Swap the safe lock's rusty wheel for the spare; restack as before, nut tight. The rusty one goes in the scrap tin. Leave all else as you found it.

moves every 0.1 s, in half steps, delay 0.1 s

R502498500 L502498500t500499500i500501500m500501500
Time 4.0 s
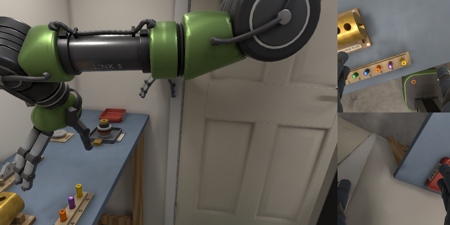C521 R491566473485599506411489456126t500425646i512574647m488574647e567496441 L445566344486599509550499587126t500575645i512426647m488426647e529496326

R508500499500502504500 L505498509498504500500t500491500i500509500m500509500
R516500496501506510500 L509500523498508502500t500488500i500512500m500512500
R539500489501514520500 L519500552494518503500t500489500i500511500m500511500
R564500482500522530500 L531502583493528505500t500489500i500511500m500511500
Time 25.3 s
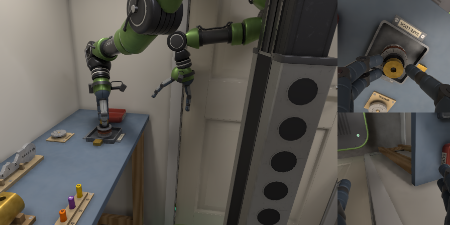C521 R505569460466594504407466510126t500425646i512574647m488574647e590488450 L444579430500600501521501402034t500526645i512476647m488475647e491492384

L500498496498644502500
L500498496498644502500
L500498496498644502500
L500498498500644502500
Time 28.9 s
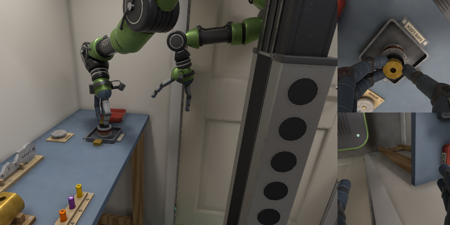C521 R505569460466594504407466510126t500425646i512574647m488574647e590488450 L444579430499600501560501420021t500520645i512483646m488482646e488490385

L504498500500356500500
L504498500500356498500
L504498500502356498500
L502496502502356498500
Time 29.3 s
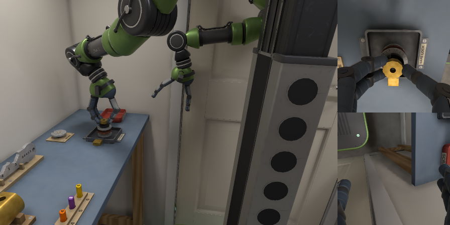C521 R505569460466594504407466510126t500425646i512574647m488574647e590488450 L444579430499600500600501501020t500520645i512483646m488482646e488493377

L502496502502356498500
L502496502502356498500
L502498500502356498500
L502498500502356500500
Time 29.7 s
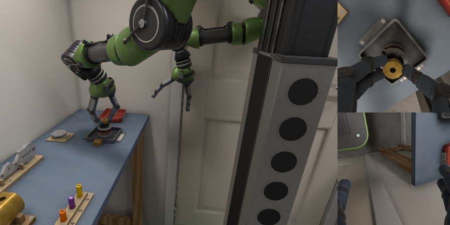C521 R505569459466594504407466510126t500425646i512574647m488574647e590488450 L444579430499600499574501567021t500520645i512483646m488482646e495499369

L502498500502356500500
L500498500502356500500
L500496500502364500500
L500498500502374500500
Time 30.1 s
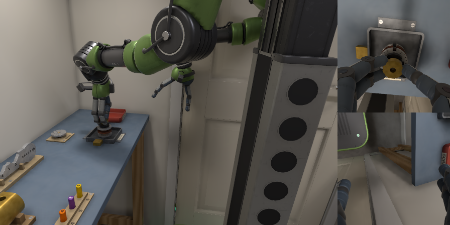C521 R505569460466594504407466510126t500425646i512574647m488574647e590488450 L443579430500600498501502600021t500520645i512483646m488482646e506503360

L500496500504398502500
L500496500504436502500
hold
L502498502500490502500
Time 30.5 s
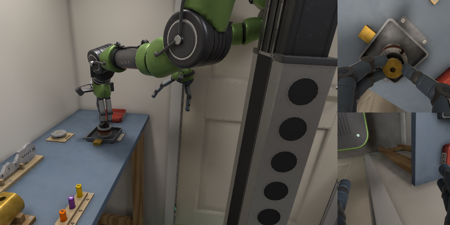C521 R505569460466594504407466510126t500425646i512574647m488574647e590488450 L443579430501600500449500586021t500520645i512483646m488482646e512505356

hold
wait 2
L502498500
hold
hold
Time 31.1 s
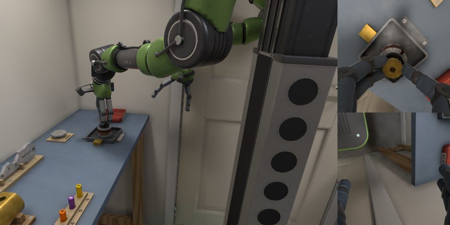C521 R505569459466594504407466510126t500425646i512574647m488574647e590488450 L443579430500600500447500585021t500519645i512482646m488482646e513505356

hold
L502498500500506500500t500486495
L502498500500516500500t500494498i500506498m500506498
L502498500500544500500t500501500i500499500m500499500
L502498500498576500500t500502500i500498500m500498500
L502498500498608500500t500503500i500497500m500497500
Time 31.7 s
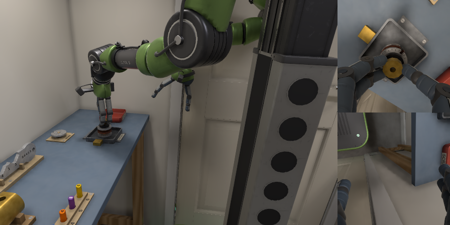C521 R505569459466594504407466510126t500425646i512574647m488574647e590488450 L443579430500600500455500589022t500520645i512481646m488481646e512505356

L502498500500628500500t500503500i500497500m500496500
L502498502502638498500
L502498502504642498500i500497500m500497500
L502498500502644498500t500501500m500498500
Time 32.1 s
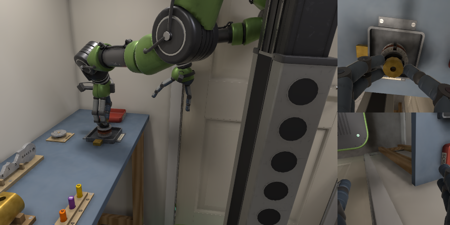C521 R505569460466594504407466510126t500425646i512574647m488574647e590488450 L444579430500600498520502598029t500524645i512478647m488478646e505503361

L504498498502644498500t500501500i500498500
L504498498500644498500m500499500
L504498498500644498500t500501500
L502496498500644498500
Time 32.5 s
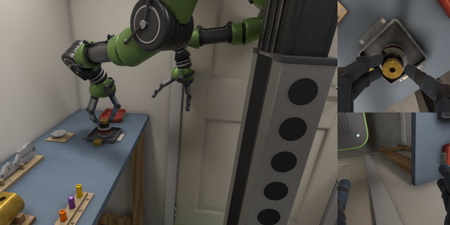C521 R505569460466594504407466510126t500425646i512574647m488574647e590488450 L444579430499600500586501551032t500525645i512476647m488476647e494498370

L502496496498644498500
L504496496498644498500
L504498496498644500500
L504498496498644500500
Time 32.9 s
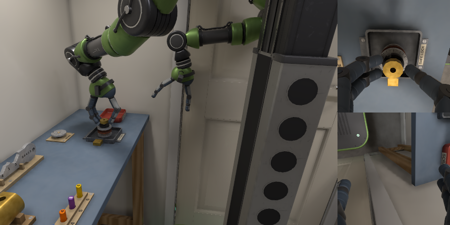C521 R505569460466594504407466510126t500425646i512574647m488574647e590488450 L444579430499600501592501461033t500525645i512475647m488476647e486490382

L502498496498644500500
L502498496498644500500
L500498498498644500500
L500498496498644500500
